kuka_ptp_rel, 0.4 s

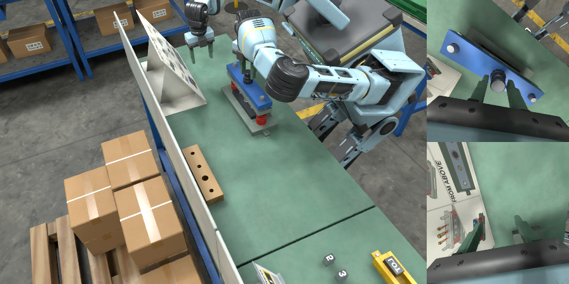R joints 140 55 -106 104 -78 89 -49, 499 -302 972, -1 0 -100, -99 -11 1, 70. L joints 138 5 -87 100 109 -91 -56, 381 -58 1029, 0 0 -100, -47 89 0, 39. Torso joints 382. Base. Camera 744 922 1811, -14 -66 -74, -96 28 -7

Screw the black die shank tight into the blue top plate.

R: PTP_REL {A1 -0.09, A2 -0.02, A3 -0.04, A4 -0.01, A5 -0.04, A6 -0.07, A7 0.00}
L: PTP_REL {A1 3.01, A2 0.32, A3 -3.24, A4 0.27, A5 2.52, A6 3.65, A7 46.07}
